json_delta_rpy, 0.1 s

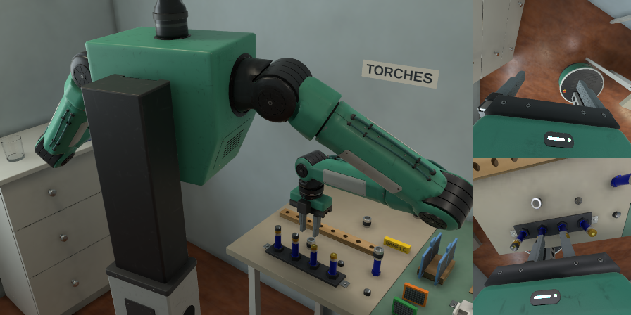R 270 -259 898, 0 0 -100, -25 -97 0, 32. L 453 479 993, 0 0 -100, 0 -100 0, 110. Base. Camera -763 -580 1661, 79 42 -44, 45 -89 -4

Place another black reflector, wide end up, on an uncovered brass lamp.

{"right": {"position": {"x": 5.1, "y": -20.0, "z": -8.1}}, "left": {"position": {"x": 0.0, "y": -0.6, "z": 0.3}}}
